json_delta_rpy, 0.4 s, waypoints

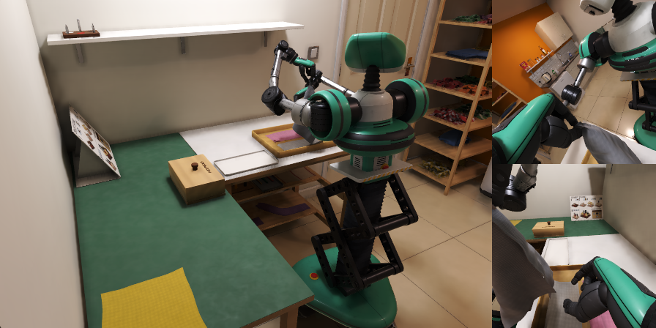R 546 -28 201, -57 22 -79, 34 94 1, 17, tips 15 24 124, 15 70 125, 7 44 74, -10 40 66, -22 39 60. L 460 -6 372, -18 -23 -96, 58 76 -29, 0, tips 15 -37 125, 17 -50 125, 6 -45 63, -11 -43 56, -22 -42 51. Base. Camera -952 1008 815, 80 -37 -47, -42 -91 0

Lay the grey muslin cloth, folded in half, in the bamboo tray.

{"right": {"position": {"x": -28.9, "y": -2.2, "z": -16.0}, "thumb": {"thumb_x": 0.0, "thumb_y": 0.1, "thumb_z": 0.0}, "index": {"index_x": -0.2, "index_y": 0.3, "index_z": -0.2}, "middle": {"middle_x": -0.1, "middle_y": 0.3, "middle_z": -0.7}, "ring": {"ring_x": 0.0, "ring_y": 0.0, "ring_z": -0.1}, "little": {"little_x": 0.2, "little_y": 0.0, "little_z": 0.1}}, "left": {"position": {"x": -0.2, "y": 0.3, "z": -0.2}, "thumb": {"thumb_x": 2.8, "thumb_y": -21.2, "thumb_z": -8.4}, "index": {"index_x": 4.0, "index_y": 18.5, "index_z": -8.5}, "middle": {"middle_x": 0.0, "middle_y": -0.1, "middle_z": 0.0}, "ring": {"ring_x": 0.3, "ring_y": 0.3, "ring_z": 0.0}, "little": {"little_x": 0.5, "little_y": 0.1, "little_z": 0.3}}}
